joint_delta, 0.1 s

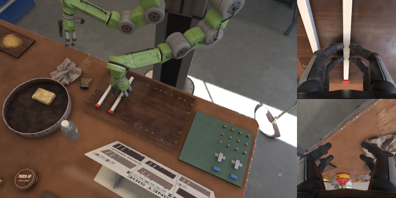R joints 78 -30 74 75 57 -128 -75, 216 -595 95, 24 -24 -94, 68 73 -1, 72, tips 18 -44 146, 18 44 146, -18 44 146, -18 -44 146. L joints -47 13 58 29 44 -124 -8, 428 -181 35, -1 0 -100, 15 99 0, 9, tips 18 12 146, 18 -13 146, -18 -13 145, -18 13 145. Torso joints 651. Base. Camera 983 112 1064, -48 -12 -87, -30 95 3

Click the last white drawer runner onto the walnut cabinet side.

R500501500499500500500501t500500500i500500500m500500500r500500500 L500502489502493512493491t500475486i500535478m500534479r500467480 B500500500
